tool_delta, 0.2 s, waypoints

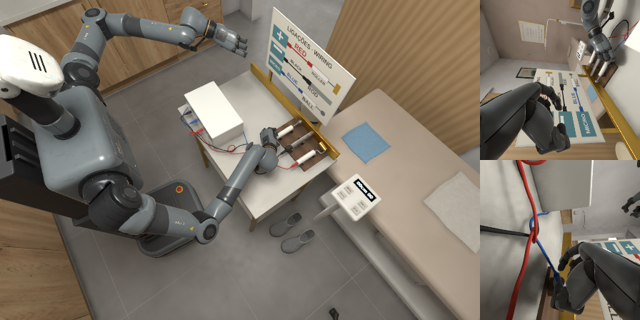R 163 988 547, 58 69 44, -44 -19 88, 12, tips 17 26 107, 26 66 109, 6 43 73, -13 40 65. L 10 709 800, 62 67 40, -68 20 71, 14, tips 18 -25 107, 26 -67 109, 6 -43 75, -13 -40 67. Base. Camera 1827, 0 92 40, 100 0 0

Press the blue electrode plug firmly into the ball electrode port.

R485504480500500500501t500500500i500500500m500500501r500500501 L500500500500500500501t500500500i501500500m500500499r500500500 B500500500
